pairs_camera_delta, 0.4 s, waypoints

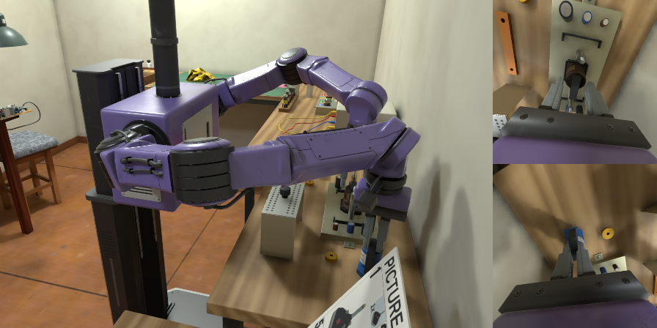R 251 154 734, -1 91 40, -90 -19 40, 13. L 271 48 936, -1 91 41, 97 12 -23, 43. Base. Camera 1329, 1 -91 -41

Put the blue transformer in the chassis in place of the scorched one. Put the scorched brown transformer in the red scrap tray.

R: position x=+0 y=+0 z=+0 grip=-13 | L: position x=+0 y=+0 z=+0 rotation rx=+0.0 ry=+0.0 rz=-0.1 grip=-43 | base forward=+0 left=+0 turn_left=+0.0
